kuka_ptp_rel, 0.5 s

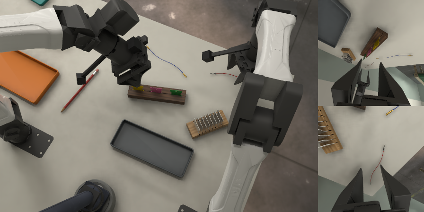R joints 11 42 61 77 89 56, 471 -184 61, 0 1 -100, 72 70 1, 49. L joints 38 1 111 37 76 -12, 324 49 104, 24 -51 -83, 83 55 -10, 48. Camera 22 -205 815, 33 21 -92, 45 -89 -4

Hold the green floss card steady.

R: PTP_REL {A1 1.30, A2 2.52, A3 -2.54, A4 -0.05, A5 0.04, A6 9.77}
R: GRIP(26.0)
L: PTP_REL {A1 4.66, A2 0.06, A3 3.32, A4 -8.64, A5 -1.83, A6 -4.20}
L: GRIP(23.8)
